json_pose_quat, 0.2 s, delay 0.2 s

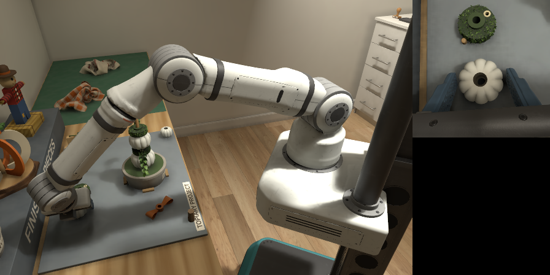R 637 354 31, 36 -45 -82, -78 -62 0, 65. Base. Camera 41 760 668, 35 -76 -55, -91 -41 -2
{"arm": {"position": [0.637, 0.354, 0.031], "rotation": [0.132, 0.860, -0.413, 0.270], "gripper": 0.065}, "base": [0.000, 0.000, 0.000]}

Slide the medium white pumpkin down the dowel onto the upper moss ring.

{"arm": {"position": [0.638, 0.354, 0.030], "rotation": [0.130, 0.859, -0.413, 0.274], "gripper": 0.052}}
